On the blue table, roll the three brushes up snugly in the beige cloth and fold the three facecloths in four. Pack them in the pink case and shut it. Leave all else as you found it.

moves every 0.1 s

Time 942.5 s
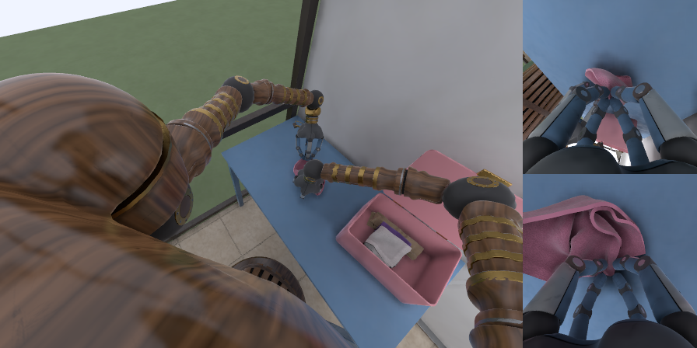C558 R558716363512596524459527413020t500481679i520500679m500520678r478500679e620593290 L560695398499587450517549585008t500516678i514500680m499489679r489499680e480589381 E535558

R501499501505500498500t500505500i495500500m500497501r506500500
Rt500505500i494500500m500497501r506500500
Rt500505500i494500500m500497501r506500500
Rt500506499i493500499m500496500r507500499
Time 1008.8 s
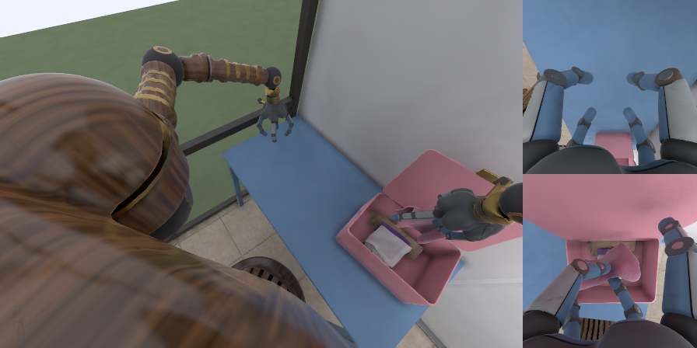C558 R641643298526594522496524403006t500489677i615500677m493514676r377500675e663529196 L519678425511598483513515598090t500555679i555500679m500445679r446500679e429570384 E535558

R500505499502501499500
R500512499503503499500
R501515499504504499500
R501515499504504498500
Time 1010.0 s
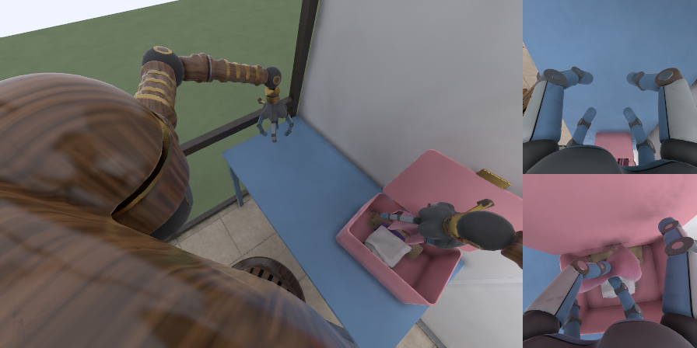C558 R644661299536587533481542411006t500488677i615500677m494513675r377500675e666555194 L519678425511598483513515598090t500555679i555500679m500445679r446500679e429570384 E535558

R504511502506506498500
R503511502506506498500
R505510502506506498500
R508509503506505499500
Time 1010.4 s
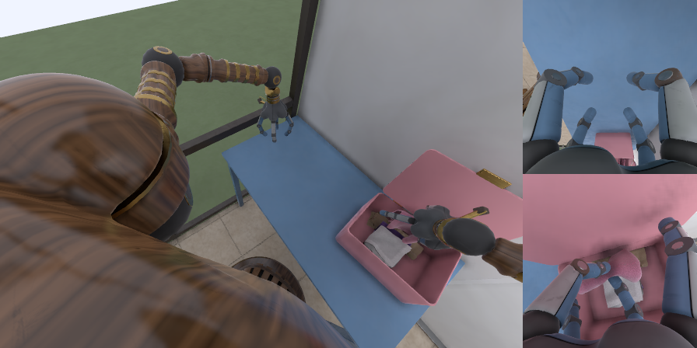C558 R646666301542583537474550417006t500488677i615500677m495513675r377500675e666566192 L519678425511598483513515598090t500555679i555500679m500445679r446500679e429570384 E535558

R509510504506505500500
R508509504506505500500
R505505502504503499500
hold
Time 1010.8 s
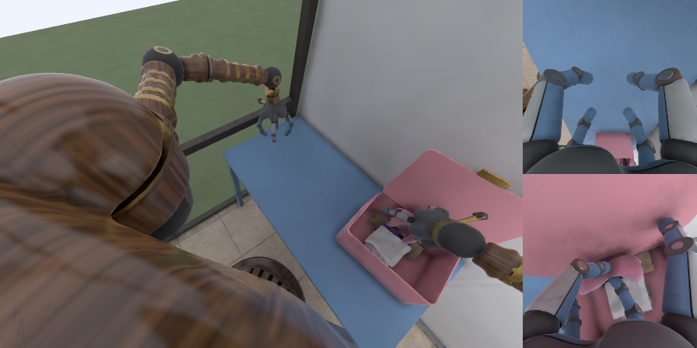C558 R650670303545580540469556423006t500488678i615500677m495513675r377500675e665574189 L519678425511598483513515598090t500555679i555500679m500445679r446500679e428570384 E535558

hold
hold
hold
hold
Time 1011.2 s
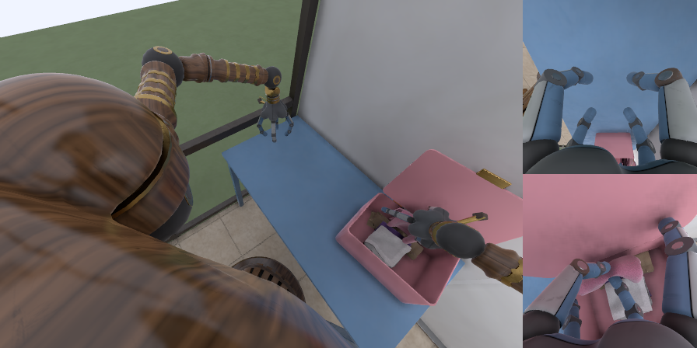C558 R650670303545580540469556423006t500488678i615500677m495513675r377500675e665574189 L519678425511598483513515598090t500555679i555500679m500445679r446500679e429570384 E535558

hold
hold
R499498500500501500500
hold
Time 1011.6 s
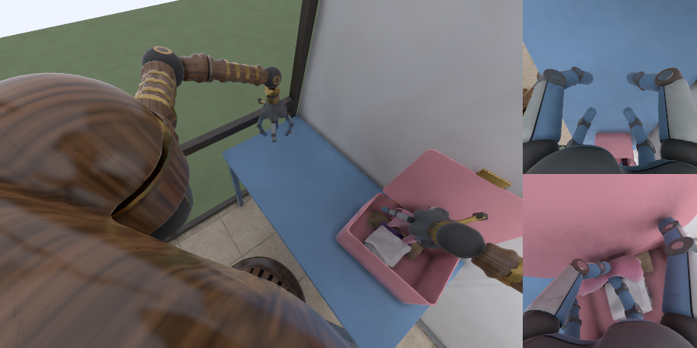C558 R650670303545580540469556423006t500488678i615500677m495513675r377500675e665574189 L519678425511598483513515598090t500555679i555500679m500445679r446500679e429570384 E535558

R500498499500500500500
hold
hold
hold
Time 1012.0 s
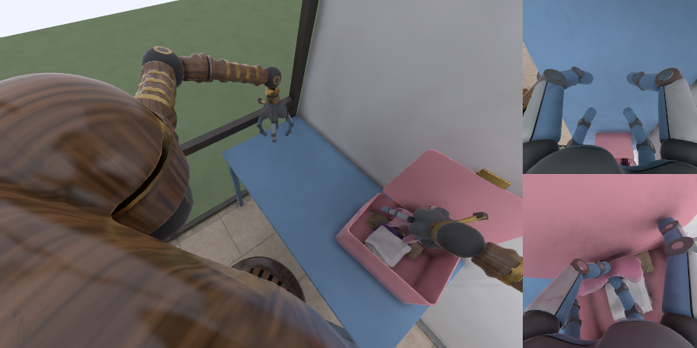C558 R650670303545580540468556423006t500488678i615500677m495513675r377500675e665574189 L519678425511598483513515598090t500555679i555500679m500445679r446500679e429570384 E535558

hold
hold
R497503500
R496507501501501501500
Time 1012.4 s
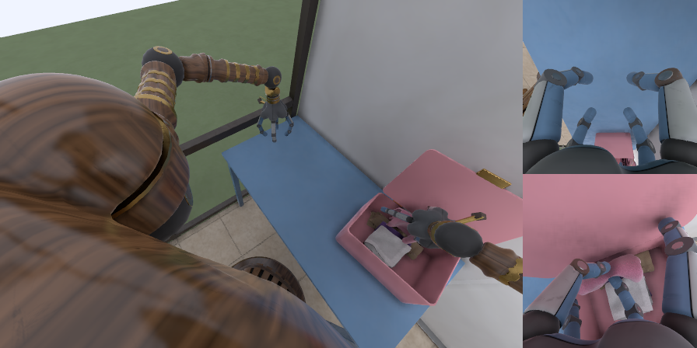C558 R649672303545580540468556423006t500488678i615500677m495513675r377500675e665575190 L519678425511598483513515598090t500555679i555500679m500445679r446500679e429570384 E535558

R494507501
R493505500501501501500
R491504499501502501500e499509508
R490504499500502501500e500508509
